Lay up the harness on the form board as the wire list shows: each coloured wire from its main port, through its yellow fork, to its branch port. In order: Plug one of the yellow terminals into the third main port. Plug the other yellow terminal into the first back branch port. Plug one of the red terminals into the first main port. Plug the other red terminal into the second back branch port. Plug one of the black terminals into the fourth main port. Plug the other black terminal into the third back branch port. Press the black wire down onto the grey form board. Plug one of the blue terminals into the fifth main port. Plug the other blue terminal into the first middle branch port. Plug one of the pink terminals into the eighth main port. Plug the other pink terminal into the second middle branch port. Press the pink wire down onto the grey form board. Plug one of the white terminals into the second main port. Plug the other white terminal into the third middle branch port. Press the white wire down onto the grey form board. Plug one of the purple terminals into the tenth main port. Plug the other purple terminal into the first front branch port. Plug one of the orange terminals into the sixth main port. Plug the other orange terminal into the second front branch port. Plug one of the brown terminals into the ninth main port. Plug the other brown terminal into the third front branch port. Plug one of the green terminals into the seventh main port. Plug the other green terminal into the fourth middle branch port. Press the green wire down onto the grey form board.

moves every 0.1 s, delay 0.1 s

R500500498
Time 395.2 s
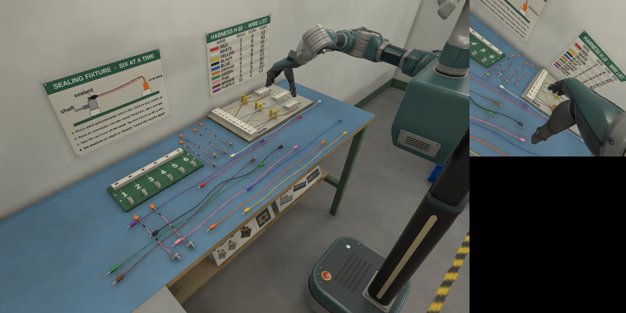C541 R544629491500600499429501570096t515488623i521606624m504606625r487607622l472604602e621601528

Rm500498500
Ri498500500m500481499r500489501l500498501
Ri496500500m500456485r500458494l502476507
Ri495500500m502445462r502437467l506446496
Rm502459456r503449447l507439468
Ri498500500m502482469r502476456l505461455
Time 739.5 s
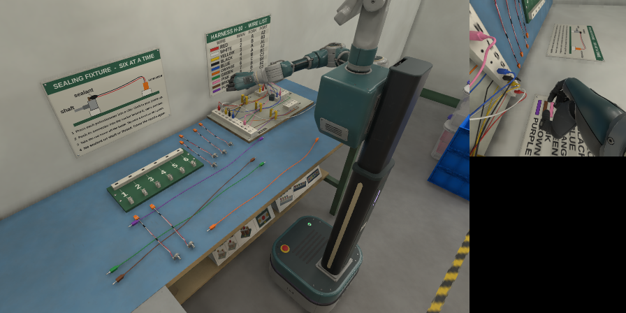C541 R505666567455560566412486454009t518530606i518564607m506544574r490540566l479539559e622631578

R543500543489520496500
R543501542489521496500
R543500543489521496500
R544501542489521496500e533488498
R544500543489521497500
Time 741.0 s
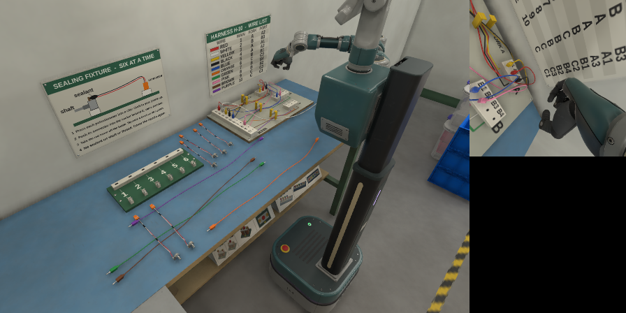C541 R567668623521591535413501550009t518530606i518564607m506544574r490540566l479539559e657621574

hold
hold
B499501499
B494505490
B486512474
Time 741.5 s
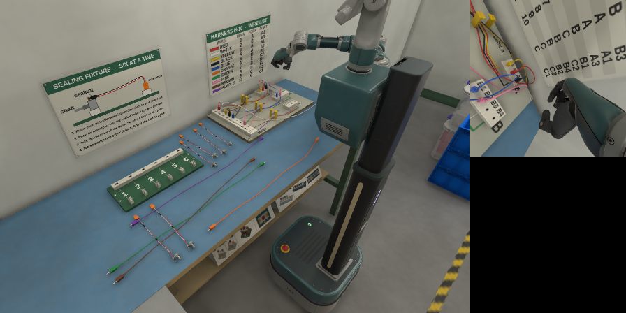C541 R568669623522591535414502550009t518530606i518564608m506544574r490540566l479539559e658621573

B475520455
B467527440
B463531433
B463531432
B466528439
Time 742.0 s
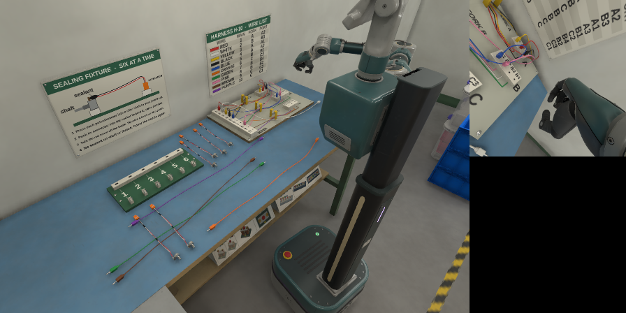C541 R603668606528591530425501566009t518530606i518564607m506544574r490540566l479539559e681621540

B473522451
B482515468
B493506486
hold
hold
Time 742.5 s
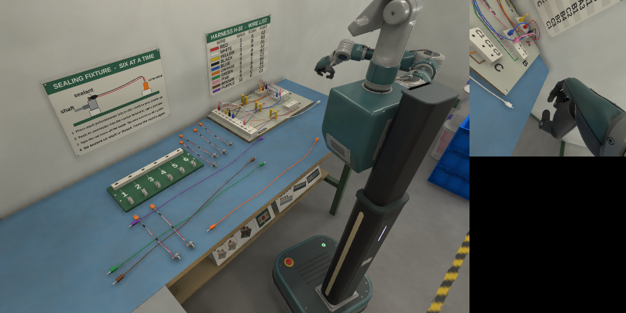C541 R619668596531591527432501574009t518530606i518564607m506544574r490540566l479539559e690621522

hold
hold
hold
hold
hold
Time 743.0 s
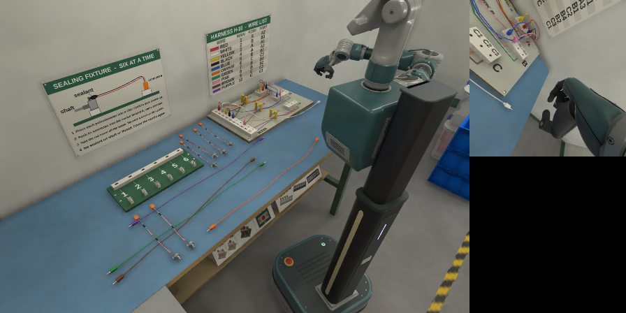C541 R619668596531591527432501574009t518530606i518564607m506544574r490540566l479539559e690621522

hold
hold
R500501498
R500512498
R501525497
R501541497
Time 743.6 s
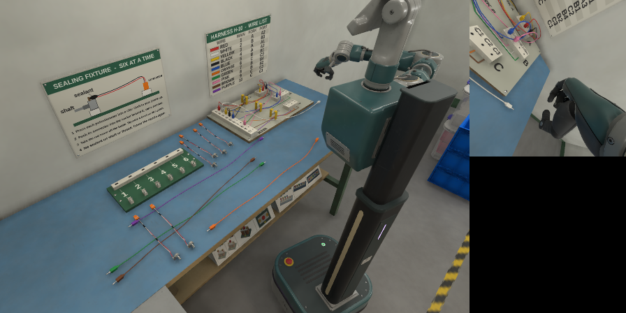C541 R619673596531591527432502574009t518530606i518564607m506544574r490540566l479539559e690622522

R501548496
R501546496499500500500
R501535497
R501519498
hold
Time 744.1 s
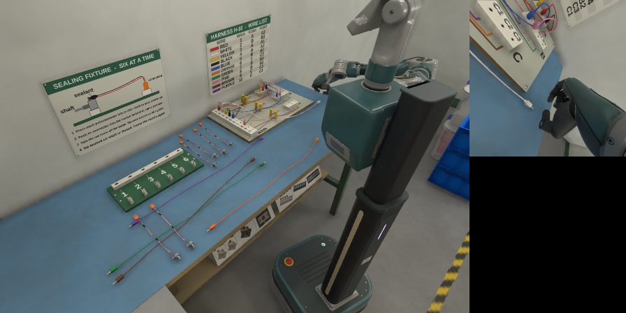C541 R620693595531591526432503574009t518530606i518564607m506544574r490540566l479539559e689628522

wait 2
R499499499
hold
R499500498501500499500
R498505497505500495500
R496511495509499490500
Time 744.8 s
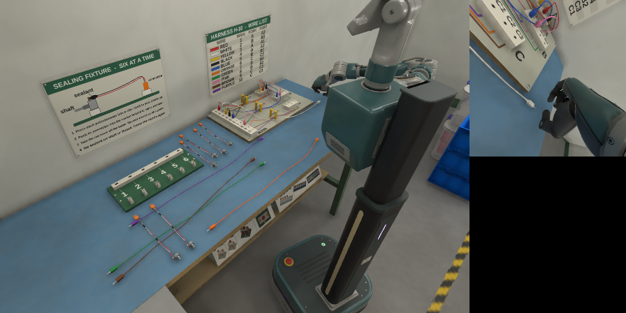C541 R620693595534590528433502574009t518530606i518564607m506544574r490540566l479539559e688629522

R494515494512499487500e488509507
R494515495513500487500e487510507
R495516495513500488500e485513507
R496518495511500489500
R498517496507500493500
